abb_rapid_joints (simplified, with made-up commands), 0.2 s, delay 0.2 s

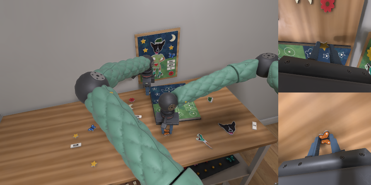R joints 92 17 -101 109 -92 80 -67, 630 132 14, 0 0 -100, 36 93 0, 29. L joints 108 25 -123 78 112 -70 -66, 930 135 59, 0 0 -100, 93 -36 -1, 28. Torso joints 553. Base. Camera 5 417 835, 76 -19 -63, -29 -96 -7
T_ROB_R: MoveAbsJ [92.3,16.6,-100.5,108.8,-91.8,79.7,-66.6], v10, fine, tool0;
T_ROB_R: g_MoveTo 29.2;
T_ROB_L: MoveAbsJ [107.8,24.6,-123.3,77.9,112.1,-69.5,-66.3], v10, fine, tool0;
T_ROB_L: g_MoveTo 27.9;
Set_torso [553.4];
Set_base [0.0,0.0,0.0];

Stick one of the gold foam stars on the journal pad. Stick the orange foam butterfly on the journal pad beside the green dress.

T_ROB_R: MoveAbsJ [92.3,16.5,-100.5,108.8,-91.8,79.7,-66.6], v10, fine, tool0;
T_ROB_R: g_MoveTo 23.7;
T_ROB_L: MoveAbsJ [107.2,19.4,-123.7,75.8,113.9,-68.2,-55.2], v150, fine, tool0;
T_ROB_L: g_MoveTo 23.3;
